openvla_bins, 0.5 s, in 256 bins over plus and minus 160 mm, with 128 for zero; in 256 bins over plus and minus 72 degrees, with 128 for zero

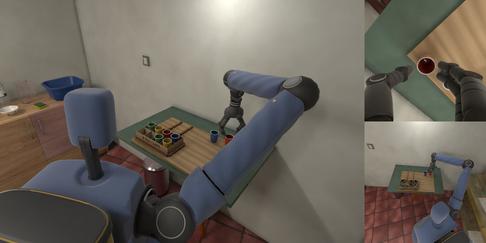R 294 63 1276, -2 87 50, -100 3 -9, 57, tips 0 -40 177, 15 39 178, -15 39 178. Camera 803, 2 -87 -49

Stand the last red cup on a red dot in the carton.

127 136 132 128 128 128 97 128 128 128 128 128 128 128 128 128
